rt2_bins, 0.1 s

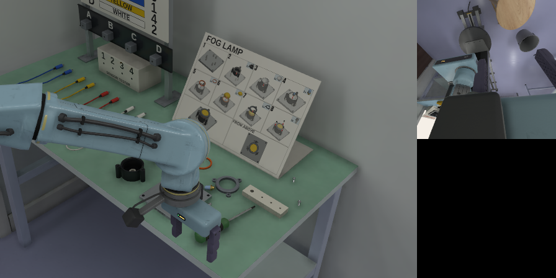R 392 -242 1098, 0 0 -100, 0 -100 0, 72. Base. Camera -91 -696 1807, 62 51 -60, 66 -75 5

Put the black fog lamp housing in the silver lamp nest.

0 128 128 128 128 128 128 0 130 128 128
